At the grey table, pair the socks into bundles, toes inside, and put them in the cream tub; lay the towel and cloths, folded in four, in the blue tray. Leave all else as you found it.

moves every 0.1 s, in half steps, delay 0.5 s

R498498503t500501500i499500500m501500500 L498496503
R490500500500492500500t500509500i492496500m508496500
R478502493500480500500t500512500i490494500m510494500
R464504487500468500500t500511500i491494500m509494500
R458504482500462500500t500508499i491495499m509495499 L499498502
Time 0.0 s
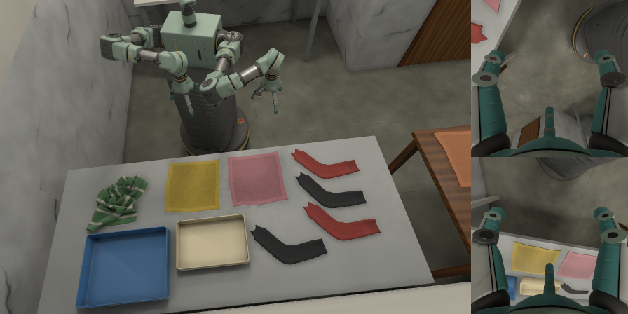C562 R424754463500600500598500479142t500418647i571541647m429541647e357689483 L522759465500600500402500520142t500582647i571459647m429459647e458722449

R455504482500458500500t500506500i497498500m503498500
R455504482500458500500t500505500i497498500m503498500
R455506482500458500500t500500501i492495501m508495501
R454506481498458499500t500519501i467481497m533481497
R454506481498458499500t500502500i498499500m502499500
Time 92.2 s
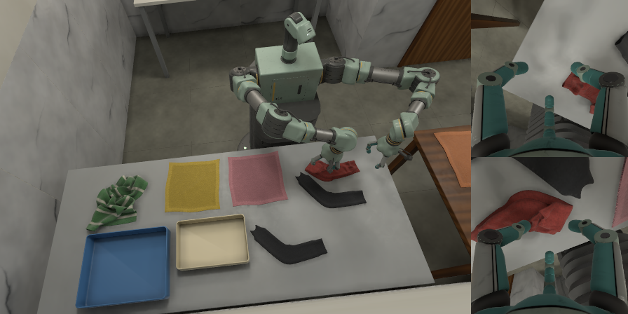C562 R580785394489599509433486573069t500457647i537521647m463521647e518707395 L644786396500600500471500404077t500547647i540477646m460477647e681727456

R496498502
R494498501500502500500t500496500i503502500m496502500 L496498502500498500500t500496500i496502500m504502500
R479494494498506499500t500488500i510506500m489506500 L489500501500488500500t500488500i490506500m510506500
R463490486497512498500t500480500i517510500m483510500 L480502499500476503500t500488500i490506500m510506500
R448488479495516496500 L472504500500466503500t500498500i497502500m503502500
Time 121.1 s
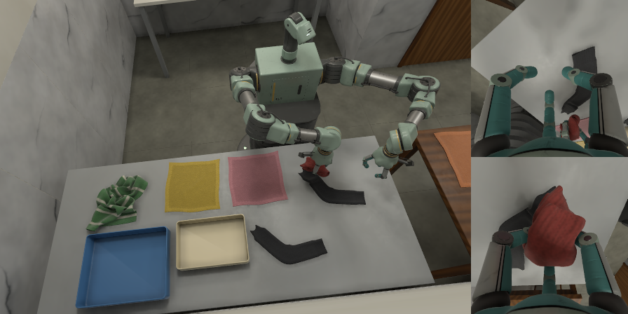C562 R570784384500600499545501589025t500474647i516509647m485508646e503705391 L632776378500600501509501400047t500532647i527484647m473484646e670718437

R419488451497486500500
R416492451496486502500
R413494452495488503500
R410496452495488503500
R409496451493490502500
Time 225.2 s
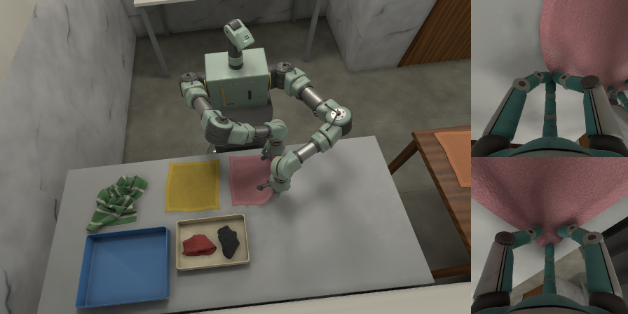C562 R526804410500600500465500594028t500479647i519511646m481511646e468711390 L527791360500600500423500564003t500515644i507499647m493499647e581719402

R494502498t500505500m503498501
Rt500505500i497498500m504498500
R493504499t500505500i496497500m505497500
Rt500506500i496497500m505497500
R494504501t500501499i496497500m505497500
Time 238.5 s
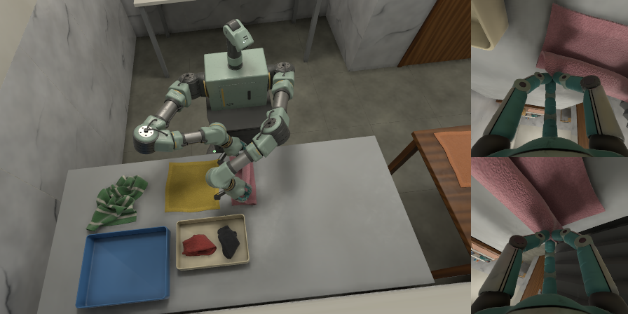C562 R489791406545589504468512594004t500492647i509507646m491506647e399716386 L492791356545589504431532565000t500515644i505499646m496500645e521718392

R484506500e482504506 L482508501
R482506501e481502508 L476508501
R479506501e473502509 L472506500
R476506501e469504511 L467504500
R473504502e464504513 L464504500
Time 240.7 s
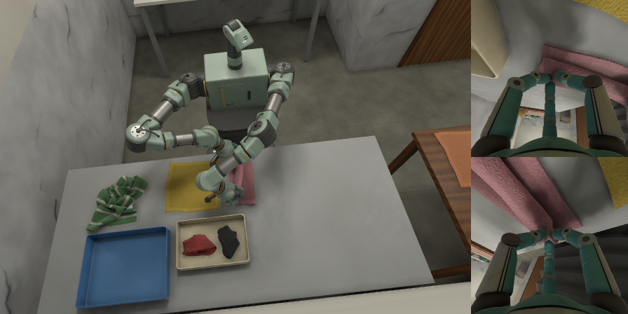C562 R480796406545589504468512594025t500478646i517510646m483509646e390718390 L482795355545589504431532565024t500524646i516491645m484491645e509724394

R502496501 L500496503
hold
R499496502 L500494503
R499496502 L500494503
R498494503499500502500 L500494503500500503500
R498490503498500509500 L500490503500500510500
R498484503498500516500 L499484502498500516500
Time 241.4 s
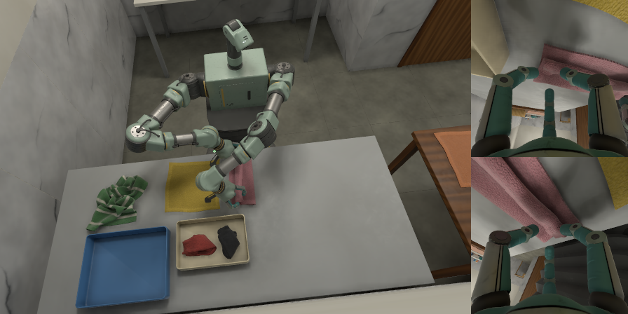C562 R480796405545589504468511594041t500472646i524514647m476514646e390718390 L482795355545589504431532565040t500528647i525486647m476486647e509724394

R499476502497500520500 L498478503497500520500
R496468502498500522500 L496470502498500522500
R493462502498500522500 L492462504498500522500
R490456503498500522500 L489456501498500522500
R488450503498500522500 L488450503498500522500
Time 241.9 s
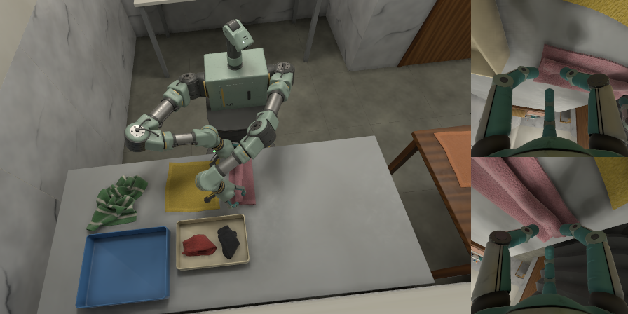C562 R479795405543590504468511594040t500472646i524514647m476514646e391716390 L481794355543590504430531565040t500528647i525486647m476486647e511723394

R486446502497500523500e525432517 L488446503498500522500
R486442502497500523500e524430521 L487444500497500523500
R489448501498500519500e519442521 L489450501498500519500
L493466502
hold
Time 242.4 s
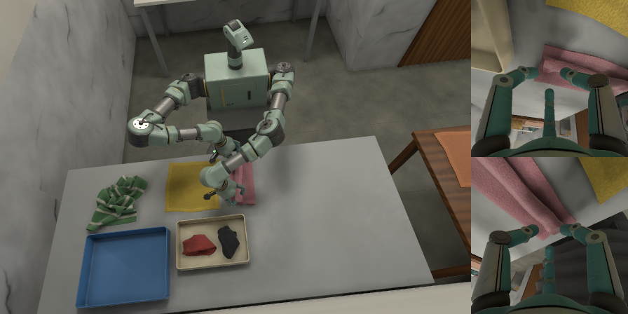C562 R477788405529596502467508594040t500472646i524514647m476514646e397705391 L479787354529596503426520564040t500528647i525486647m476486647e519719393

hold
hold
hold
hold
R516502502504512498500 L515502507501504496500
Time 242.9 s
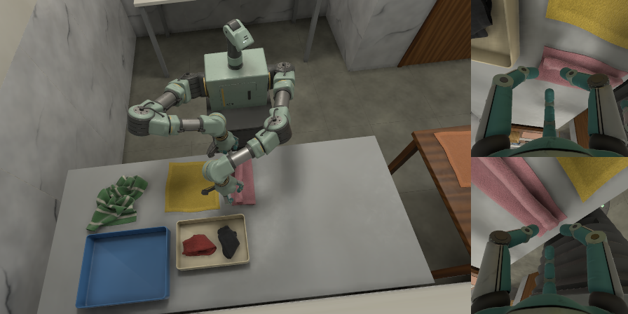C562 R474780405518598501466505594040t500472646i524514647m476514646e400695394 L476780354518598502424513564040t500528647i525486647m476486647e523715393

R528506500508524493500 L526508513503508492500
R540512498513532490500 L535512517504512488500
R542516498514536486500 L539514518506512487500
R541518499514538486500 L536516519507512485500
R538518500514540486500 L535518517507512485500
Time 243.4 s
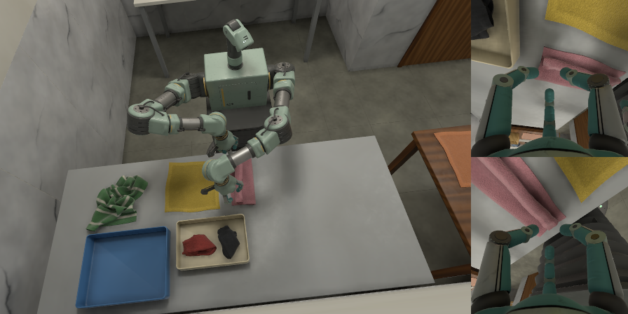C562 R475780405518598502467505594040t500472646i524514647m476514646e400695394 L476780354518598502425513564040t500528647i525486647m476486647e524714393

R534520502514540486500 L530520516507512485500
R532520502516540487500 L529520515505514484500
R527522501516540487500 L524522514504514485500
R526522500516540487500 L523522513504514485500
R520524501514538486500e492542491 L518522512506512487500
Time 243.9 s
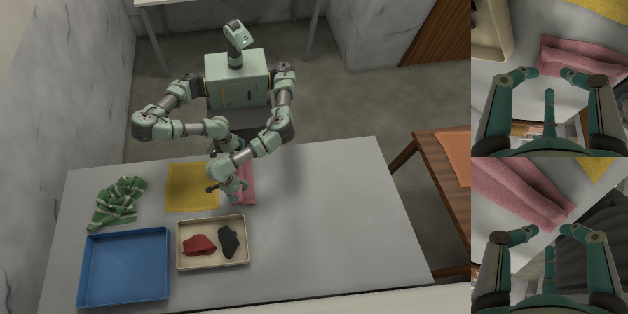C562 R482783404527596505490497599040t500472646i524514647m476514646e402702390 L483783357527596504431517571040t500528647i525486647m476486647e526714393

R517524501513538487500e485544490 L515524510507512485500
R512526501513538487500e481550492 L511524509507512485500
R509526502513538487500e479554494 L508526506507512485500
R506530502510528490500e487548494 L505528504503510490500
R503532502 L502532504
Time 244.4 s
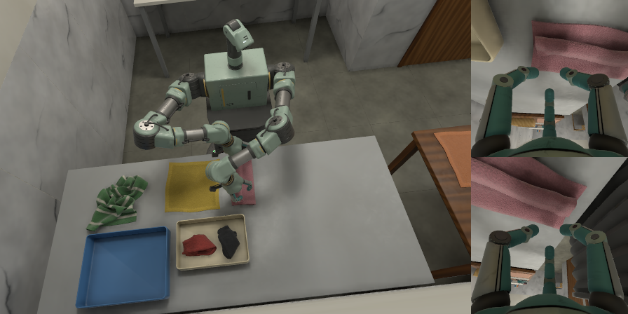C562 R488787404537593506517487598040t500472646i524514647m476514646e401710387 L488787359537593504440521577040t500528647i525486647m476486647e525715393

R502536504 L502536504
R500538503 L502538504
R500534503 L500534503
R498526503 L499526502
R495516503 L494514501
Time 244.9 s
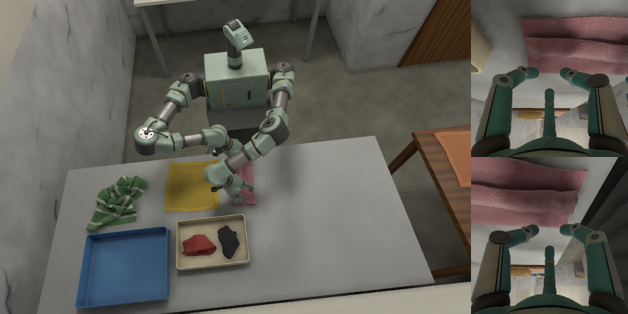C562 R489793404545589504536478591040t500472646i524514647m476514646e399719386 L489793360545589504447523582040t500528647i525486647m476486647e520718393

R490506503 L492506501
R486502502 L486500502
R480500499 L480500502
R474498500 L474498500
R470498499 L470498499
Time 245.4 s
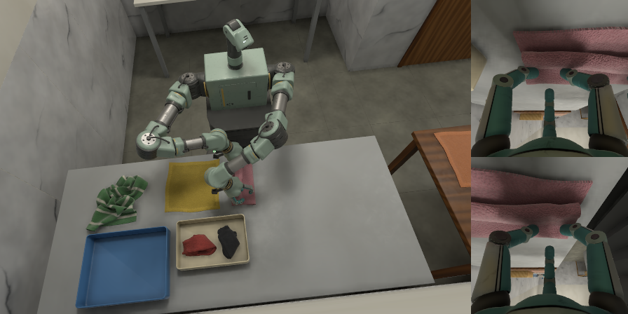C562 R489799404545589504536477590040t500472646i524514647m476514646e398725385 L489799360545589504448523582040t500528647i524486647m476486647e519723392

R467498500 L469498501
R467498500e465496518 L469498501
R470498499e464492517 L470498499
R473498499e469492516 L472496500
R476496499i500501500 L474496500
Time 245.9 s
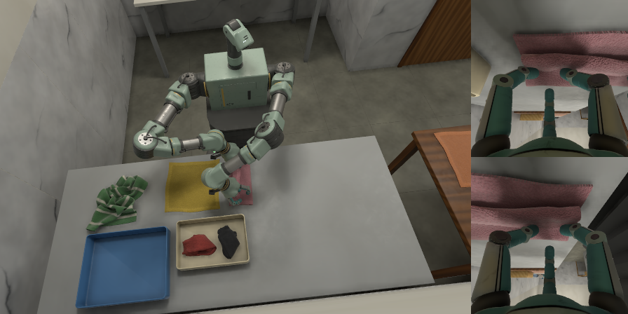C562 R485800403545589504536477590040t500472646i524514646m476514646e394725387 L485800360545589504448523582040t500528647i524486647m476486647e514724393

R477494500 L477494500
R482490501 L480490499
R482488501i501500500 L482486501e475510509
R484484500 L486484502e482516504
R486482502 L489482501e489514504
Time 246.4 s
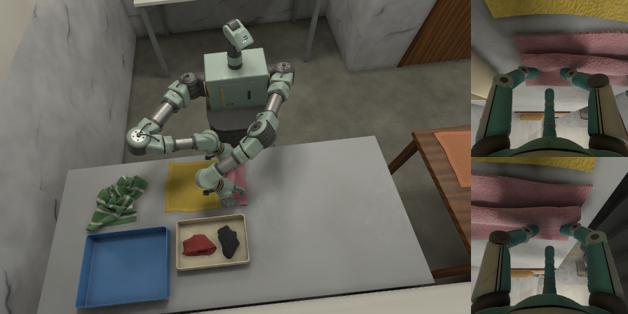C562 R479800403545589504536477590040t500472646i524514646m476514646e387724390 L479800359545589504448523582040t500528647i524486647m476486647e508726395

R490478503498500506500 L492478504501500506500e504508498
R492472504499500512500 L493472502499500512500
R493464505498500516500 L497464500498500516500
R495458506498500519500 L498458499498500519500
R495452506498500519500 L498452499498500519500
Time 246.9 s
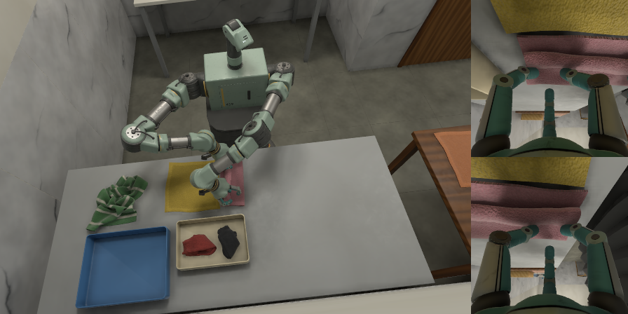C562 R475798402545589504536477590041t500472646i524514647m476514646e383722393 L475798359545589504448523582040t500528647i524486647m476486647e504727396

R497448508499500520500 L498446499498500519500
R498442506499500520500e533432506 L500440497498500519500
R499440507498500519500 L502440497498500519500
R502454507499500514500 L504454498499500514500
R502472507 L503472502
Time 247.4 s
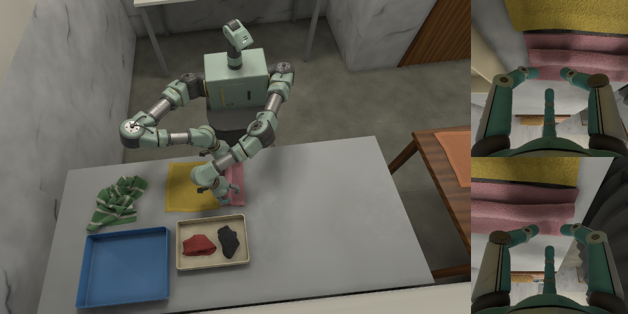C562 R473791403537593503538482591041t500472646i525514647m476514646e386714393 L473792358537593503446518582040t500528647i524486647m476486647e510724394

hold
hold
hold
hold
R519508505499500507500t500502500i498499500m502499500 L520508501499500507500i499500500m501500500
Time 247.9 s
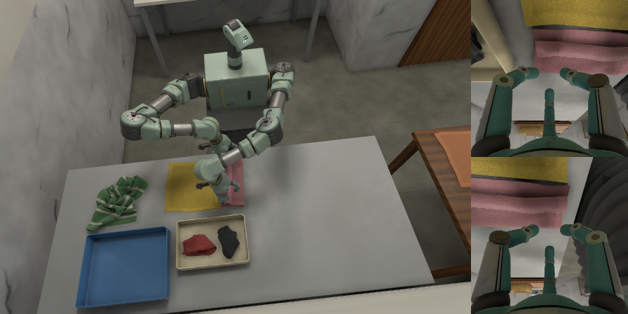C562 R472782404526596502540487591041t500472646i525514647m476514646e391702394 L473782357526596502444513582040t500528647i524486647m476486647e517718393

R537520509499500514500t500506498i492495497m508495497 L537520499499500514500t500493498i491505497m509505497
R548530510497500520500t500502500i498499500m502499500 L552530495498500522500t500498500i498501500m502501500
R553534511497500523500t500508498i490494496m510494496 L557532496499500524500t500491497i489506495m511507495
R548532510496500525500t500498501i502501501m498501501 L551532497499500524500t500502501i503498501m497499501
R541532512497500523500m497502501 L544530499497500523500m497498501
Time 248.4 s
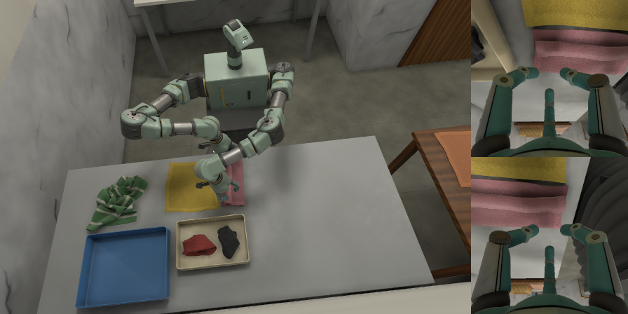C562 R472782404525597502540487591040t500472646i524514647m476514646e392702394 L473782357525597502444513582040t500528647i524486647m476486647e518717393

R533530510497500523500 L534530499497500523500
R524530509497500523500 L527530501497500523500
R516528505 L517528501
R510528503 L510528503
R505526504 L506526502499500504500e510534497
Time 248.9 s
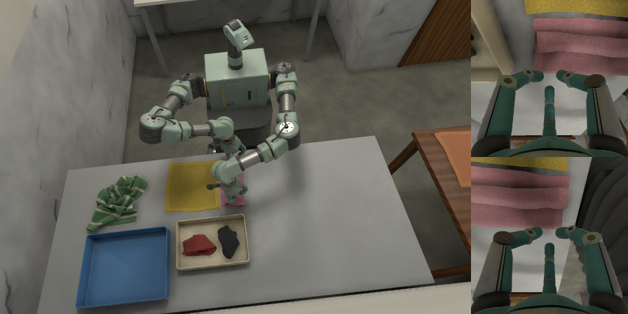C562 R481788405511599501542495591030t500476646i520511645m481511645e414700387 L482789356511599501443505582030t500524646i520488645m480489645e536723390

R500526503e515516494 L500526503
R500526503 L502524501
R503524502 L503524502
R503524502 L503522502
R502522501 L502522504
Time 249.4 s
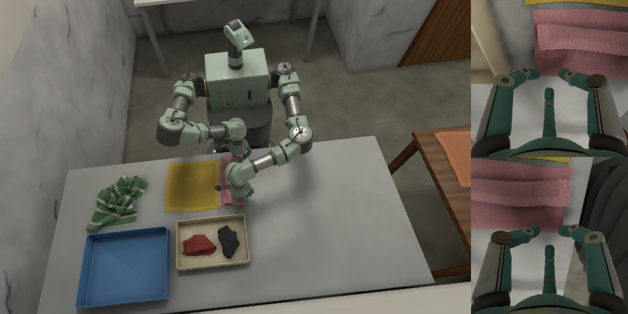C562 R484795406500600500542500591035t500474646i522513646m478513646e426702385 L485795356501600500443501582035t500526646i522487646m478487646e546730390

R502522501 L500520503
R500520503 L500518503
R500514503
L500506503
hold
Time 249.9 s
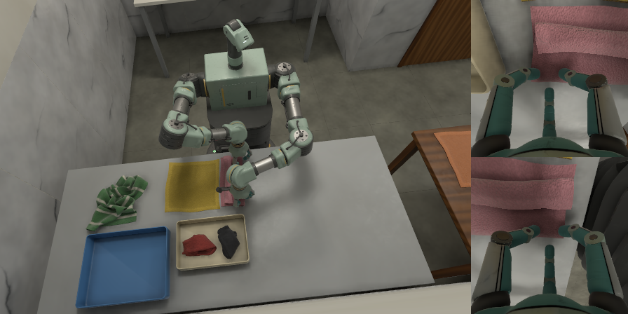C562 R484800406500600500542500591035t500474646i522513646m478513646e428705384 L486800356500600500443500582035t500526646i522487646m478487646e547734390

Ri501500501
Ri501501501
hold
Rt500500501 Lt500501500
hold
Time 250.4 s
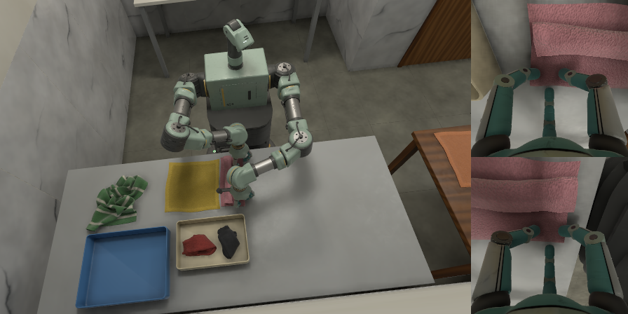C562 R484803406500600500542500591035t500474646i522512646m478513646e429707383 L486802356500600500443500582035t500526646i522487646m478487646e547736389

R499498502i502501501 Li501501501
R497500500
hold
Lt500501501
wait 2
Rt500506500i495497500m503498501 Lt500495500i495503500m503502500
hold
Rt500506499m504498500 Lt500494500i495503500
Rt500507500i495497500m505497500 Lt500494500i495503500m504502501
Ri495497500m505497500 Lt500494500i495503500
Rt500506500i495497500 Lt500493499i495503500m504502500
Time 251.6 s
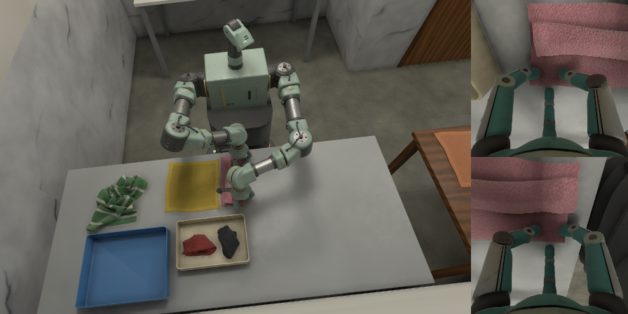C562 R484803406500600500542500591035t500475647i522513647m478513646e428707383 L486802356500600500443500582035t500526647i522487647m478487646e547736389

Rt500507499i495497500m505497500 Lt500493499i495503499m505503499
Rt500507499i495497499m505497499 Lt500493499i495503499m505503499
Rt500507499i494497499m505497499 Lt500494500i495503500m505503500
Rt500507499i495497499m505497499 Lt500494499
Rt500502499i495497500m505497500 Lt500498499i495503500m505503500
